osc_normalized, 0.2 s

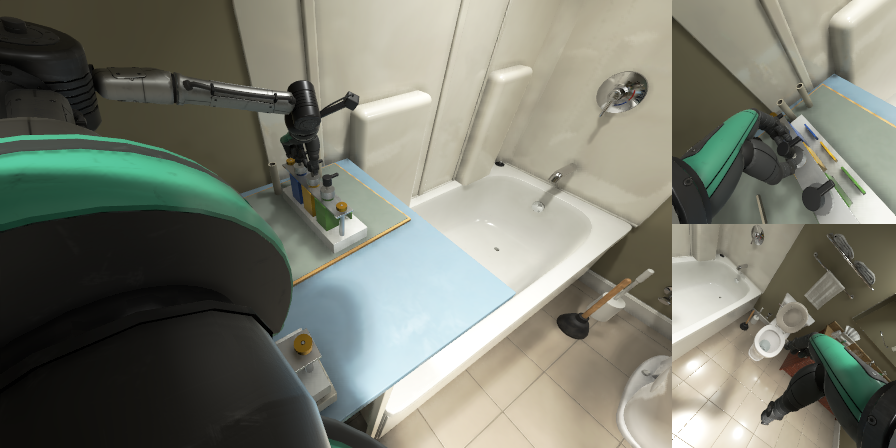R 423 -420 512, 0 0 -100, 100 0 0, 96, tips 15 -12 123, 21 106 124, 4 106 125, -13 107 122, -28 104 102. L 407 571 190, 12 -1 -99, -28 -96 -2, 27, tips 15 -26 124, 24 -67 125, 7 -68 125, -10 -40 62, -22 -39 56. Base. Head 50 42. Camera 68 64 555, 46 57 -69, 76 -65 -3

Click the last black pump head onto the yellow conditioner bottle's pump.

[0.000, 0.000, 0.000, 0.000, 0.000, 0.000, -1.00, 0.000, 0.000, 0.000, 0.000, 0.000, 0.000, 0.000, 0.000, 0.000, 0.000, 0.000, 0.000, 0.000, 0.000, 0.000, 0.000, 0.000, 0.000, 0.000, 0.000, 0.000, 0.43, 0.000, 0.000, 0.000, 0.000, 0.000, 0.000, 0.000, 0.000, 0.000, 0.000, 0.002, 0.015, -0.001, -0.001, 0.016, 0.000, 0.000, 0.000, 0.000, 0.000]
